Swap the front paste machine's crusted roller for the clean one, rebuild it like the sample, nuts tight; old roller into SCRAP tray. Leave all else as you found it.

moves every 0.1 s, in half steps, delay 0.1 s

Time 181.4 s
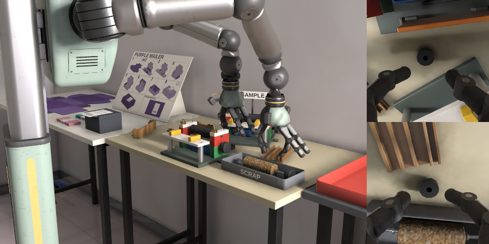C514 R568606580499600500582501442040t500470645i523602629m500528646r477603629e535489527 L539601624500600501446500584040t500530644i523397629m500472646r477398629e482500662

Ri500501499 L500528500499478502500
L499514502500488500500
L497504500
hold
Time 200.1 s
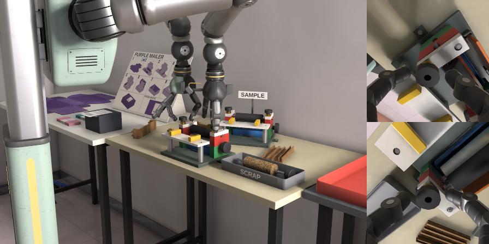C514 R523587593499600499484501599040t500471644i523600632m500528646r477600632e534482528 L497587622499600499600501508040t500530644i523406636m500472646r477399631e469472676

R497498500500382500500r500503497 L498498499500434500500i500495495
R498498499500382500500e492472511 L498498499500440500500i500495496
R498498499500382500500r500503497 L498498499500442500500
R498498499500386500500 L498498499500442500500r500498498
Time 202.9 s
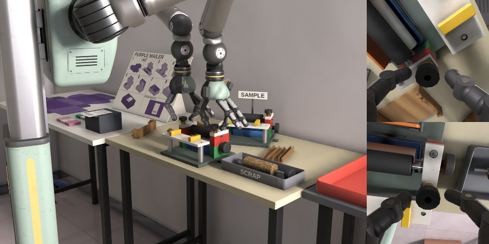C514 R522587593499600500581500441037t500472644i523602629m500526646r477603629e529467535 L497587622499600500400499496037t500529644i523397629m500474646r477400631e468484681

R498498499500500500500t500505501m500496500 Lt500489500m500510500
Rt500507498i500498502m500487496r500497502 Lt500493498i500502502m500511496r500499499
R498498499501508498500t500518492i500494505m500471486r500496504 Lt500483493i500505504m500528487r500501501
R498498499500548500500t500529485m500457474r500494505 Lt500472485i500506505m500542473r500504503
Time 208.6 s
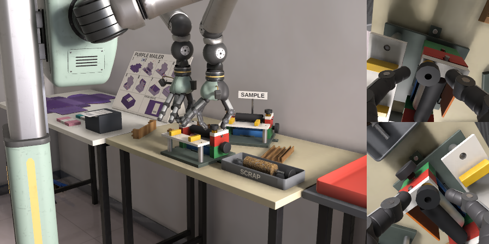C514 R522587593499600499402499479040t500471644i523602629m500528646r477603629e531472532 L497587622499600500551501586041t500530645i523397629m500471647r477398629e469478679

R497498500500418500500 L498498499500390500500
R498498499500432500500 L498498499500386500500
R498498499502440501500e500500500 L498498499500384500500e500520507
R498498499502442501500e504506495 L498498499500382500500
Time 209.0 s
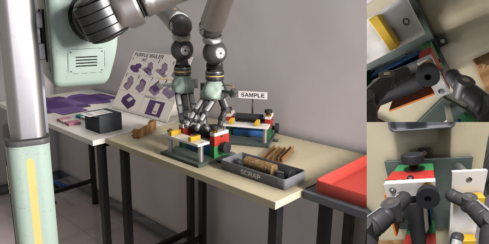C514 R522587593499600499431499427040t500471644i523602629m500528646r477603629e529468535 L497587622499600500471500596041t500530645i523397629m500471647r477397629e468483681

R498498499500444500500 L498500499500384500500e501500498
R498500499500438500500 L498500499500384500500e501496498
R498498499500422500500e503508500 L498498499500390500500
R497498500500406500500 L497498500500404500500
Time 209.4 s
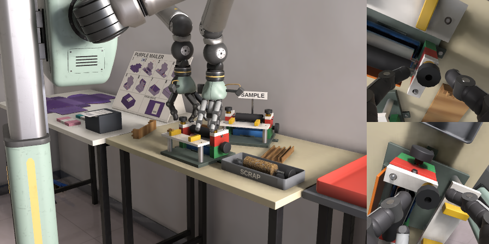C514 R522587593499600499472499404040t500471644i523602629m500528646r477603629e529467535 L497587622499600500408500539041t500530645i523397629m500471647r477397629e468483681

R498498499502394501500 L498498499500434500500e499510504
R498498499503384500500e499498502 L498498499500462500500
R498498499501382498500 L497500498500484500500
R497500498500392500500e503510500 L497500498500494500500
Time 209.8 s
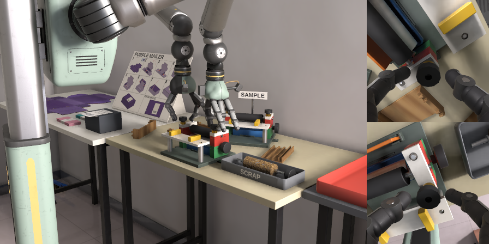C514 R522587593499600500551500414040t500471644i523602629m500528646r477603629e529467535 L497587622499600500400499496041t500530645i523397629m500471647r477397629e468486682

R498498499500434500500
R498500499500478500500
R500498500500496500500e504506498
R497498500 L498498499
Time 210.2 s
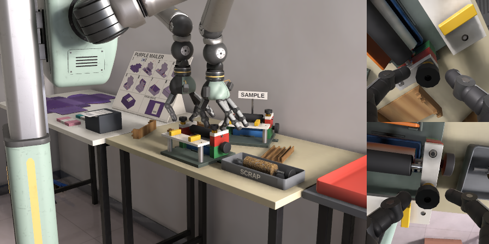C514 R523587593499600499581500441040t500471644i523602629m500528646r477603629e529468535 L497587622499600500400499495041t500530645i523397629m500471647r477397629e468486682

hold
hold
hold
Rt500503501m500498501 L497498500500502500500t500497500m500504500
R500498497t500506501m500494501 Lt500493500m500508500
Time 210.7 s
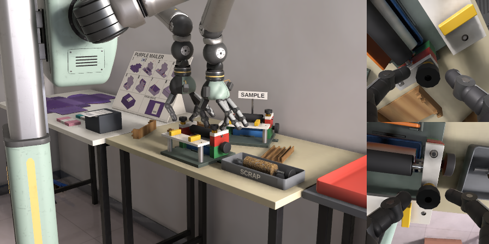C514 R522587593499600499581500441040t500471644i523602629m500528646r477603629e529468534 L497587622499600499400499495041t500530645i523397629m500472647r477397629e468486682

Rt500509500m500491500 Lt500490500m500511500
Rt500511500m500489500 Lt500491500m500504500
Rt500505499i500499501m500493498 Lt500491498i500501501m500513496r500502502
R498500499501508498500t500514495i500497503m500479492r500497502 Lt500483493i500504503m500529486r500506505
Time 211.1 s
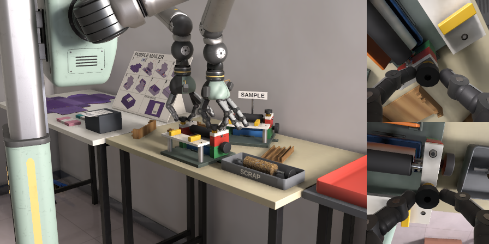C514 R523587593499600499581501441026t500478645i523602629m500521647r477603629e529468534 L497587622499600499400499496026t500522645i523397629m500479647r477397629e468486682

R498500499500550500500t500525488i500495504m500464480r500494505 Lt500472485i500507506m500543473
R498500499500592500500t500532483i500494505m500456472r500494505 L498498499500502500500t500471484m500545471r500506505
R498498499500612500500i500494505m500458473r500494505 L498498499500510500500t500470484i500506505m500546471r500506505
R498498499498616499500t500532483i500494505m500457472r500494505e510524490 L498496499500524500500i500506505r500506505
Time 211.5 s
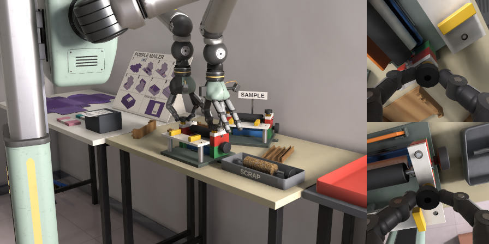C514 R522587593499600500546500411021t500480644i523597633m500518646r477597634e531471533 L497587622499600499400499498021t500520644i523403634m500481646r477403634e468486682

R498498499498612499500i500493505r500493505 L498496499500554500500i500507505r500507505
R498498499498602499500t500531484i500493504r500493505 L498496499500582500500r500507504e502482494
R498498499500586500500i500493504r500494504 L498496499500604500500
R497498498501570498500i500493504m500456472r500494503 L498496499500614500500r500505503e503478490
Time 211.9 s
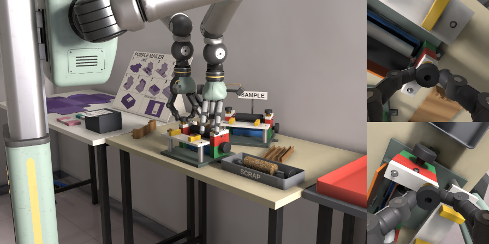C514 R523587593499600499468499405021t500480644i523589639m500518645r477590639e532477531 L497587622499600499410499544021t500520644i523412641m500481646r477412640e468484681

R497498498501560498500i500493504 L498496499500616500500r500507504
R498496499500558500500i500493504r500496502 L498498499500616500500e503478490
R498498499500558500500i500494503r500495503 L498498499500618500500
R498498499500562500500i500495502r500494503e502510501 L498496499500618500500
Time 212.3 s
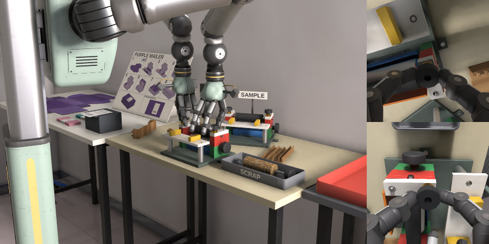C514 R523587593499600499428499430021t500480644i523582643m500518646r477584642e533480529 L497587622499600500476500597021t500520644i523414642m500481646r477418644e469479679

R498496499500576500500 L498498499500612500500
R498498499500590500500 L498498499500606500500m500545472r500502501e502476487
R498498499498604499500 L498496499500588500500
R497498498498612499500e504520498 L498496499500570500500
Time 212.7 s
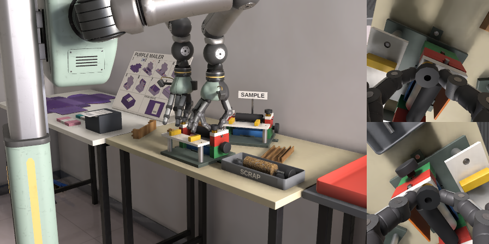C514 R523587593499600499401499484021t500480644i523578645m500518646r477579645e534483528 L497587622499600500555501584021t500520644i523414642m500481646r477420644e469475677

R498498499500618500500e500500500 L498498499498562499500
R498498499500618500500e499496502 L498498499498560499500
R498496499498618499500 L498496499501558498500
R498498499498616499500e499498504 L498498499501560498500
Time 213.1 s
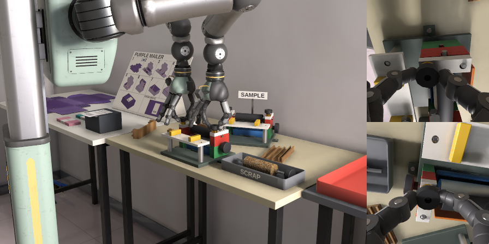C514 R522587593499600499425499566021t500480644i523578645m500518646r477579645e535485527 L497587622499600499587501549021t500520644i523414642m500481646r477421645e469472676

R498498499500614497500 L498498499500572500500
R498498499500612497500e500504503 L498496499500586500500
R498498499500594500500e499490502 L498498499500600500500
R498498499500568500500 L498498499500610500500
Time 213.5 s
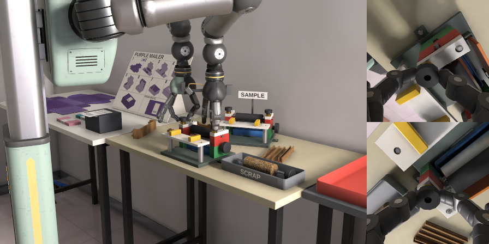C514 R522587593499600499499501600021t500480644i523578645m500518646r477579645e535485527 L497587622499600499600501493021t500520644i523414642m500481646r477421645e469469674

R498496499500544500500 L497498500500616500500e501476481
R498496499500530500500 L497498500498618499500
R498498499500530500500e500500503 L497498500498616499500e498496499
R498498499498534499500 L497498500501608498500
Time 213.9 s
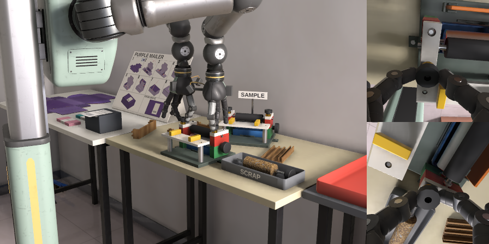C514 R522587593499600500531501595021t500480644i523578645m500518646r477579645e535485527 L497587622499600499559500419021t500520644i523414642m500481646r477421645e470464670

R498496499498524499500 L497498500501568498500
L497498500500524500500
hold
hold
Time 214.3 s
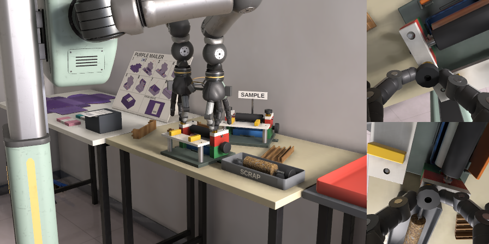C514 R522587593499600499544501590021t500480644i523578645m500518646r477579645e535485527 L497587622499600500521500402021t500520644i523414642m500481646r477421645e470464669

R498498499t500524489m500465481r500499500 Lt500477490i500498499m500536481
R498498499500498500500t500508497m500487496r500499500 L497496500t500492497i500499500m500513495
Rt500499500m500500501r500501500 Lt500501500m500500501
Rr500501500 Li500501500m500499500
Rm500500499 L498498499
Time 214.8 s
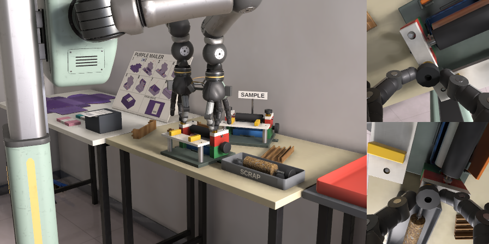C514 R522587593499600500544501590024t500478644i523578645m500520647r477579645e535485527 L497587622499600500521500402025t500522644i523414642m500480647r477421645e470463669

R498500499500498500500t500500499m500500499 L498498499500492500500t500500499m500500499
R498500499500482500500t500498500m500502499 L498498499500450500500t500502499i500496498m500498499r500498499
R498500499500468500500t500493500i500508496m500507500r500508496 L498498499500406500500t500507500i500494496m500493500r500491495
R497498500500468500500t500492500i500514492m500508500r500514492 L498498499500388500500t500509501i500488492m500492500r500486492
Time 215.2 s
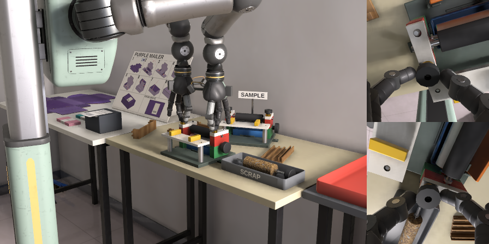C514 R523587593499600500535501594027t500477644i523578645m500522646r477579645e535485527 L497587622499600500546500411028t500524644i523418644m500478646r477420644e470465670

R497498500500474500500i500514492m500506501r500517489 L497500500501386498500t500506501i500484489m500494500r500486492
R498498499500462500500t500497500i500513492m500502500r500515489 L497498500501382498500t500503501i500486490m500498500r500488492e499522514
R498498499500444500500i500510494r500511492 L498498499500386500500r500493494
R497498500500420500500i500508494r500507494e496482509 L498498499500396500500i500496497r500493494
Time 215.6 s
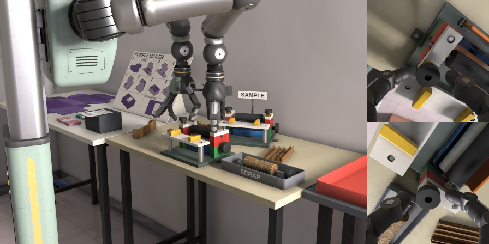C514 R523587593499600499508501600040t500471644i523594636m500528646r477597634e534484527 L497587622499600500598501478041t500530645i523406636m500472646r477404635e469470674

R497498500500398500500i500507495r500504497 L498500499500406500500i500496497r500493494
R498498499500386500500r500501499 L497498500500420500500i500496497r500494495
R498498499500382500500r500503497e493474510 L498498499500434500500i500496496e502510504
R498498499500384500500i500504496r500502498 L498498499500442500500i500496496r500498498
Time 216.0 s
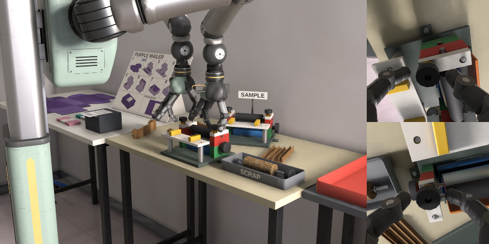C514 R522587593499600499436500577040t500471644i523600632m500528646r477601631e533480529 L497587622499600499590501543041t500530645i523402633m500472646r477399630e469475677

R498498499500384500500r500502498 L498498499500442500500i500496496
R498498499502382501500r500503497e490476513 L498500499500440500500
R497498500502384501500i500503498r500503497 L498500499502436501500r500498498
R497498500500392500500 L498498499500420500500e500512503
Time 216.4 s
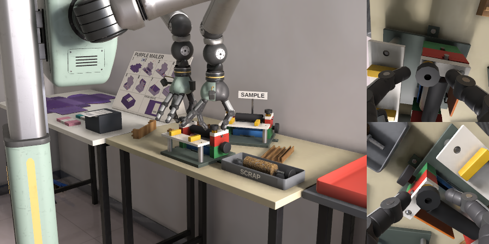C514 R523587593499600500400499500040t500471644i523599632m500528646r477601631e532474531 L497587622499600499563501578041t500530645i523398629m500472646r477399631e469477678

R498498499500400500500i500504497 L497498500500402500500
R498498499500416500500i500502498e492482511 L497498500500390500500
R498498499500434500500 L498498499500386500500
R497498500500440500500 L498500499502384501500e502518504
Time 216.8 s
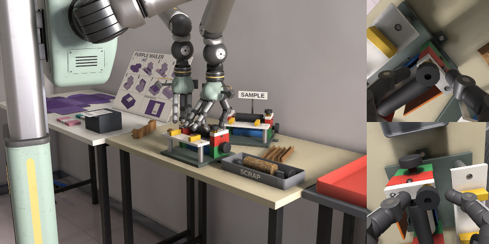C514 R522587593499600499423499436040t500471644i523602629m500528646r477601631e530469534 L497587622499600499492501600041t500530645i523398629m500472646r477399631e468480680

R498500499500442500500i500502498e500500503 L498500499502384501500
R498498499502442501500e505508494 L498498499500384500500
R498498499502438501500 L498498499500382500500e498510506
R498498499500424500500e498496506 L498498499500392500500e498494499
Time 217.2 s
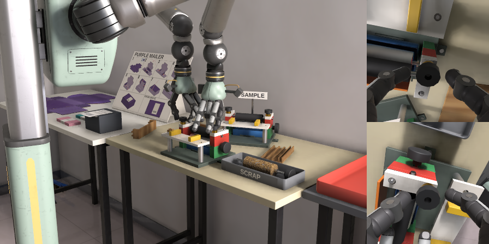C514 R523587593499600499459499409040t500471644i523601631m500528646r477601631e529468534 L497587622499600499418499557041t500530645i523398629m500472646r477399631e468484681

R497498500501406498500e500504503 L498498499501404498500
R498498499501392498500 L496498499500432500500
R498498499500386500500e499500504 L497498498500462500500
R498498499500386500500 L498498499500484500500
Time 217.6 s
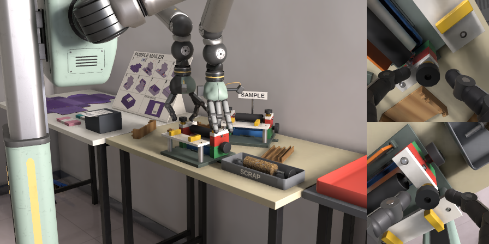C514 R523587593499600499531500405040t500471644i523601631m500528646r477601631e529467535 L497587622499600499400499500041t500530645i523398629m500472646r477399631e468485682

R498500499500392500500e499502504
R498498499500432500500
R498500499500474500500
R498498499
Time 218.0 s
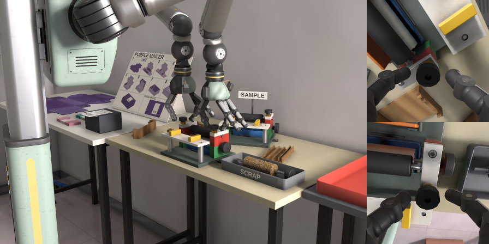C514 R523587593499600499581500441040t500471644i523601631m500528646r477601631e528467535 L497587622499600499400499495041t500530645i523398629m500472646r477399631e468485682

hold
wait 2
Rt500502501i500502498m500497501r500502498 L498500499t500496500m500503500r500498498
Rt500506501m500494501 Lt500493500m500506500
Rt500509500m500491500 Lt500490500m500509500
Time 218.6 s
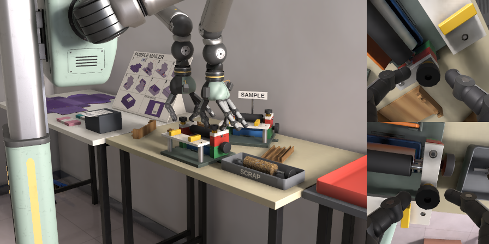C514 R523587593499600499581500441038t500471645i523601631m500527647r477600631e528467535 L497587622499600499400499496038t500529645i523398629m500473646r477399631e468485682

Rt500511500i500502498m500489500 Lt500489500m500511500
Rt500508498i500501499m500487496r500502499 Lt500492498i500502502m500511497r500499499
R497500498500508500500t500518493i500499501m500472487r500499501 Lt500482492i500504504m500526488r500501501
R497500498500548500500t500529485i500496503m500458473r500496503 Lt500472485i500506505m500540475r500504503
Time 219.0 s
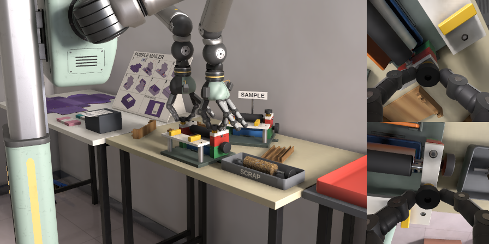C514 R522587593499600499580500441025t500478645i523600632m500520647r477600631e528467535 L497587622499600499400499496023t500521645i523398630m500481646r477400632e468485682

R498498499500592500500t500531484i500494505m500456471r500494505 L498498499500502500500t500470483i500506505m500543472r500506505
R498498499500612500500t500531483i500493506m500456471r500494505 L498498499501510498500t500469484i500506505m500543473r500507505
R498498499500616500500t500531484i500494505m500456472r500494505 L498498499501524498500i500506505r500506505
R498498499500610500500i500494504r500494504 L498496499500552500500i500507505r500506504
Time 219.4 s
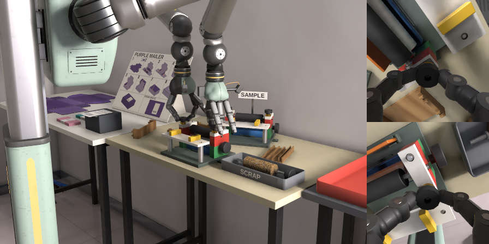C514 R522587593499600499525500403021t500480644i523594637m500518646r477595636e531471533 L497587622499600500400499502020t500519644i523404635m500482645r477407637e468485682

R498498499500602500500r500495503e508520493 L498498499500580500500r500506504e502482491
R498498499500586500500 L498498499500600500500
R498496499498570499500r500495503 L498496499500612500500i500504502r500504503
R498498499498560499500r500494504 L498498499500616500500i500505503e503480490
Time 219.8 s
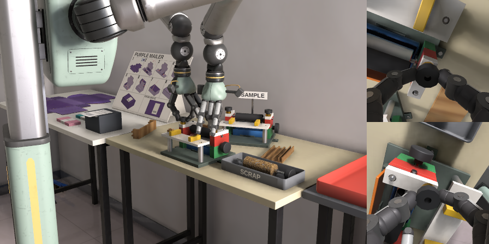C514 R522587593499600499457499410021t500480644i523585642m500518646r477589640e532476530 L497587622499600500420500560020t500519644i523411640m500482645r477413641e469482680

R498498499500558500500 L498498499500616500500
R497496498501558498500 L498498499500614500500i500505503r500498499
R497498498500560500500r500499500 L498498499500616500500e502478487
R498498499500572500500 L498498499500614500500
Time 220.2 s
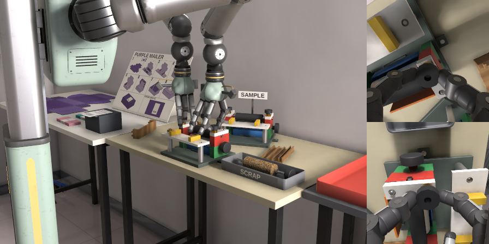C514 R522587593499600499422499438021t500480644i523585643m500518646r477584643e533479529 L497587622499600499495501600019t500519644i523416643m500482645r477414642e469478679

R497496498500588500500e502514497 L498498499500608500500
R497498498498602499500r500498501 L498498499500592500500
R498498499498610499500 L498498499501572498500
R497498498500614500500 L498498499501562498500e503486490
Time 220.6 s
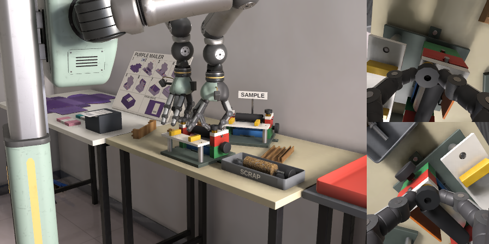C514 R522587593499600499400499502021t500480644i523585643m500518646r477583643e534483528 L497587622499600499564501577019t500519644i523418644m500482645r477413641e469474676

R497498498500614500500e501504498 L498498499500558500500
R497498498498616499500e499494504 L498498499500556500500
R497498498498614499500 L498498499500558500500
R497498498498616499500e499500504 L497498498500568500500
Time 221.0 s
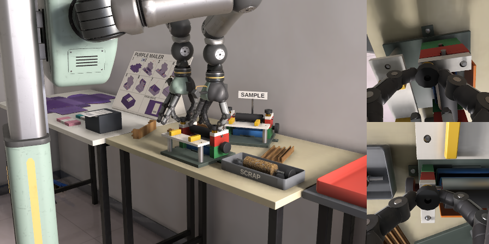C514 R522587593499600499436500577021t500480644i523585643m500518646r477581644e535485527 L497587622499600500590501543019t500519644i523418644m500482645r477413641e469471675

R497498498500612500500e499492502 L497498498500580500500
R497498498500596500500 L498498499500594500500
R498496499500576500500 L498498499500606500500e503476480
R498498499498550499500 L497498498500606500500
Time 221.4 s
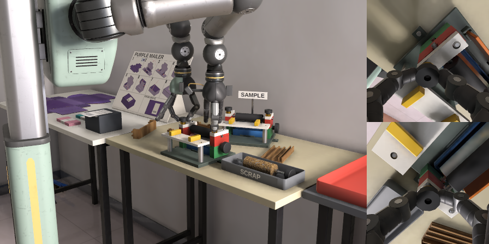C514 R522588593498600500508501600020t500481644i523585643m500518646r477581644e535486527 L497588622499600500598501479019t500519644i523418644m500482645r477413641e470468672

R498498499498532499500e499490504 L497498498500600500500
R498498499500522500500e497480508 L497498500498590499500e499502502
R498498499500518500500 L497498500498582499500e498508509
R498496499498522499500 L497498500500578500500
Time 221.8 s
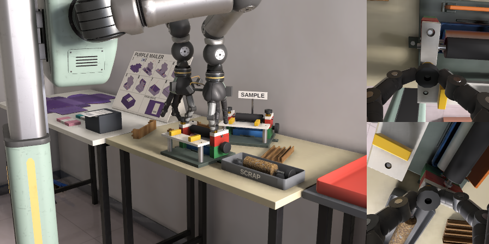C514 R522588593499600500530501595020t500481644i523585643m500518646r477581644e535485527 L497588622499600499560500420019t500519644i523418644m500482645r477413641e470464669

R498498499498528499500 L498498499500572500500
R498498499500522500500 L497498500500544500500
hold
L497498500500504500500
